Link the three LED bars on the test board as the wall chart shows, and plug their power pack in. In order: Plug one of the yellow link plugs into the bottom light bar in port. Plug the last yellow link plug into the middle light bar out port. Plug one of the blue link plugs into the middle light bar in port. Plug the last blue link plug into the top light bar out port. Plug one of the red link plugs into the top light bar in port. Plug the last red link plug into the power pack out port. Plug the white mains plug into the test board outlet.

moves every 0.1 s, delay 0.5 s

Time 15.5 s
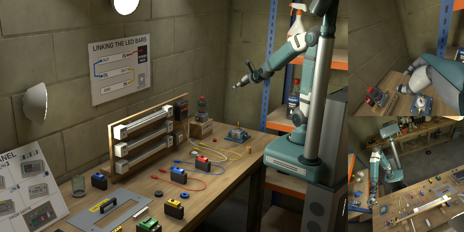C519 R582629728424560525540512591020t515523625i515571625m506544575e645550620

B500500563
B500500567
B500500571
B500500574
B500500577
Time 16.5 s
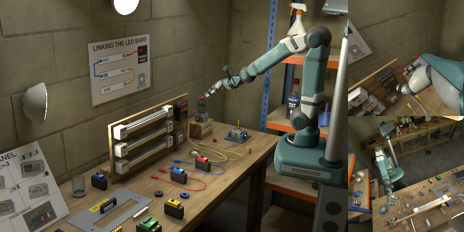C519 R539630684420560489496512599020t515523625i515571625m506544575e643550615

B500500588
B500500588
B500500588
B500500588
B500500588
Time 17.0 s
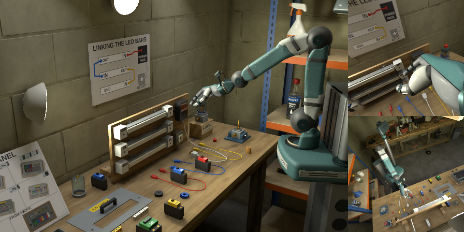C519 R522630645428559465465512593020t515523625i515571625m506544575e643550612

B500500586
B500500584
B500500582
B500500580
B500500576
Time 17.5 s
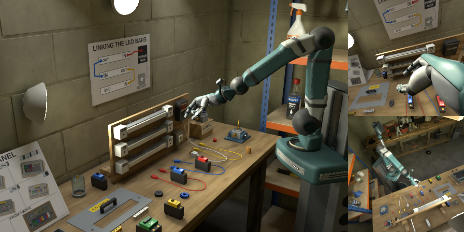C519 R519630606441559446440512579020t515523625i515571625m506544575e643550609

B500500573
B500500570
B500500566
B500500561
R499500500 B500500557
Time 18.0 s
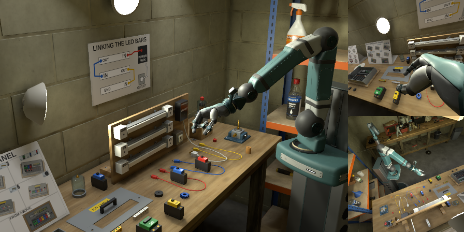C519 R527630566460560430419512557020t515523625i515571625m506544575e645550606

B500500553
B500500548
B500500542
R500500501 B500500536
B500500531
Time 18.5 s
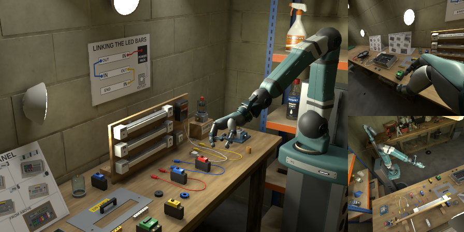C519 R543630536478559423407512536020t515523625i515571625m506544575e647550604

B500500526
B500500520
B500500514
R499500500 B500500508
B501500503
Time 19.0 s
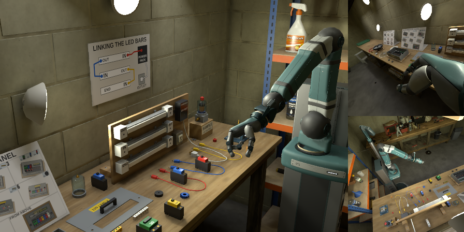C519 R556630520490560420403512521020t515523625i515571625m506544575e649550603

B507500499
R500500500 B516500497
B527500496
B536500495
B544500494
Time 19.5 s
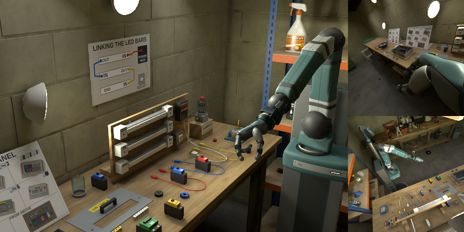C519 R561630514495560420402512515020t515523625i515571625m506544575e649550602

B551500493
B558499492
B563499491
B567499492
B570500492
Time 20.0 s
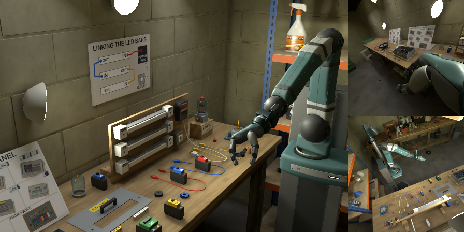C519 R554629504494560420402512516020t515523625i515571625m506544575e644550594

B571499491
B571499490
B569499492
B566500494
B562500493
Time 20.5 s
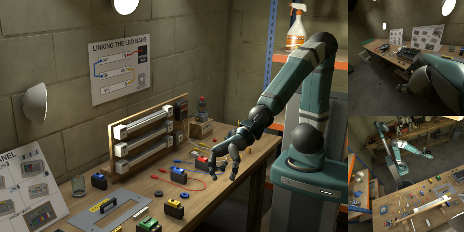C519 R535629480491560420403512519020t515523625i515571625m506544575e628550567

B556500492
B549499492
B542500494
B534500497
B524500498
